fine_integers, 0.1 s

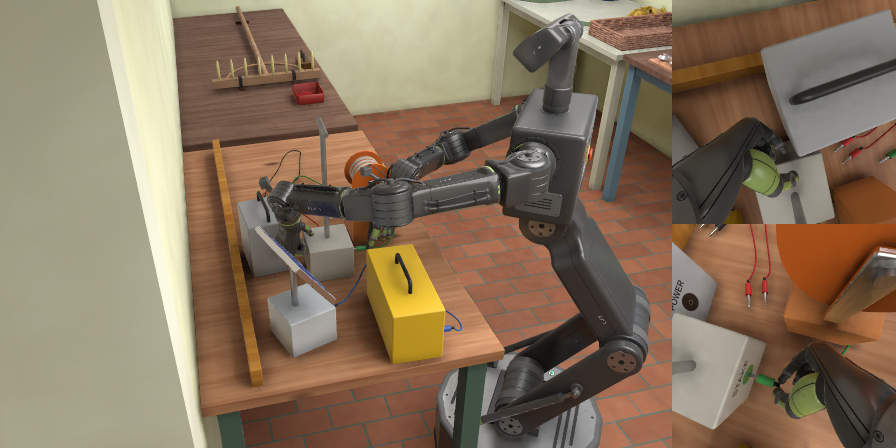R 440 172 874, 5 74 -67, 44 -62 -65, 0, tips 16 35 122, 17 57 123, 6 43 73, -10 41 64, -22 39 58. L 585 281 922, -26 -77 -59, -47 -44 77, 16, tips 16 -25 125, 15 -69 126, 6 -44 74, -10 -40 66, -21 -39 60. Base. Camera -119 1584 1891, 36 -77 -53, -91 -40 -3
43982,17212,87382,-22736,-5065,-2895,0,1602,3531,12233,1652,5684,12310,634,4347,7261,-1005,4053,6434,-2152,3944,5845,58459,28085,92220,20930,-6815,-75,1632,1570,-2486,12489,1508,-6864,12570,625,-4370,7441,-997,-4016,6620,-2136,-3929,5960,0,0,0

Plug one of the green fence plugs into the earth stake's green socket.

43975,17274,87342,-22735,-5053,-2910,1256,1483,2724,12435,1467,6621,12509,632,4347,7449,-997,4013,6572,-2090,3922,5870,58458,28066,92217,20931,-6812,-84,1598,1608,-2426,12422,1495,-6863,12570,614,-4296,7446,-1004,-4022,6681,-2061,-3930,5924,-2,10,1
